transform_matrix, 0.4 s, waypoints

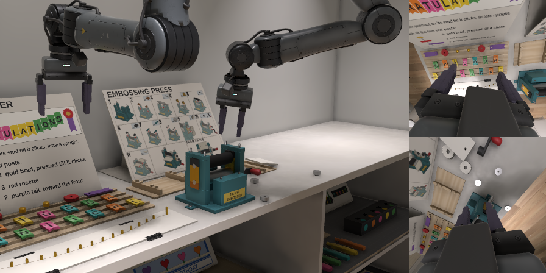R 229 -160 172, 15 -1 -99, -78 -61 -12, 39. L 400 246 253, 10 0 -99, -29 -96 -3, 94. Base. Camera -635 790 413, 70 -69 -20, -70 -71 1
right matrix: 0.606 -0.781 0.152 0.229 -0.790 -0.614 -0.005 -0.160 0.097 -0.117 -0.988 0.172; gripper: 0.039
left matrix: 0.952 -0.288 0.103 0.400 -0.290 -0.957 0.000 0.246 0.098 -0.030 -0.995 0.253; gripper: 0.094
base: 0.000 0.000 0.000

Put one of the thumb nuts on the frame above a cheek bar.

right matrix: 0.031 -0.999 0.021 0.260 -0.999 -0.031 -0.005 -0.183 0.006 -0.020 -1.000 0.135
left matrix: 0.952 -0.288 0.103 0.399 -0.290 -0.957 0.001 0.246 0.099 -0.031 -0.995 0.253
